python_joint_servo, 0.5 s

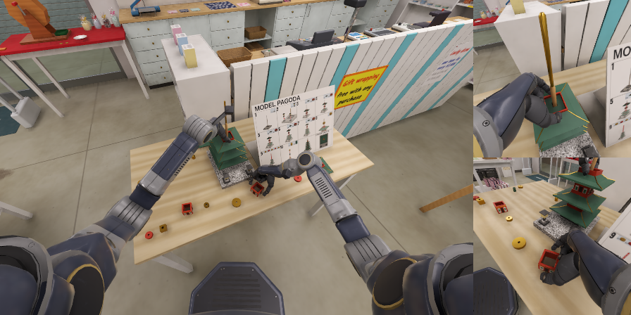R joints 45 33 -65 73 73 -72 -30, 458 -84 27, -36 33 -87, 67 74 0, 39, tips 15 10 125, 15 84 126, 6 43 74, -10 40 67, -21 39 59. L joints 20 43 -53 86 14 -69 72, 622 52 172, 21 -47 -86, -92 -40 -1, 28, tips 14 -17 124, 14 -74 125, 6 -45 63, -10 -43 56, -22 -42 51. Torso joints 565. Base. Camera 109 1 680, 61 1 -79, 1 -100 0
right.servo_j([0.786, 0.569, -1.127, 1.282, 1.271, -1.257, -0.530])
right.gripper.move(0.039)
right.move_thumb(0.015, 0.010, 0.125)
right.move_index(0.015, 0.084, 0.126)
right.move_middle(0.006, 0.043, 0.074)
right.move_ring(-0.010, 0.040, 0.067)
right.move_little(-0.021, 0.039, 0.059)
left.servo_j([0.354, 0.752, -0.917, 1.504, 0.251, -1.208, 1.254])
left.gripper.move(0.028)
left.move_thumb(0.014, -0.017, 0.124)
left.move_index(0.014, -0.074, 0.125)
left.move_middle(0.006, -0.045, 0.063)
left.move_ring(-0.010, -0.043, 0.056)
left.move_little(-0.022, -0.042, 0.051)
torso.move(0.565)
base.move(0.000, 0.000, 0.000)

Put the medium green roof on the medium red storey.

right.servo_j([0.781, 0.572, -1.124, 1.275, 1.274, -1.255, -0.533])
right.move_index(0.015, 0.083, 0.126)
right.move_ring(-0.010, 0.040, 0.066)
right.move_little(-0.021, 0.039, 0.060)
left.servo_j([0.354, 0.741, -0.919, 1.492, 0.243, -1.191, 1.253])
left.gripper.move(0.013)
left.move_thumb(0.015, -0.032, 0.121)
left.move_index(0.016, -0.059, 0.122)
left.move_middle(0.006, -0.044, 0.063)
left.move_ring(-0.011, -0.042, 0.056)
left.move_little(-0.021, -0.042, 0.051)
